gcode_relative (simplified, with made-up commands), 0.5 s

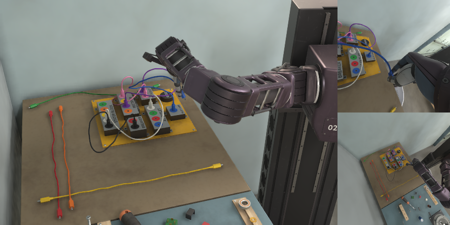R -41 -437 197, -6 -8 -100, -81 58 0, 2, tips 12 30 104, 14 49 106, 6 38 53, -9 36 47, -18 35 43. Base. Camera 1041 -476 829, -84 0 -55, 1 100 -1

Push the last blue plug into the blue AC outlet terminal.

G91 G1 X-35.5 Y-34.0 Z-23.5 A-13.7 B9.7 C-5.2 S0.0
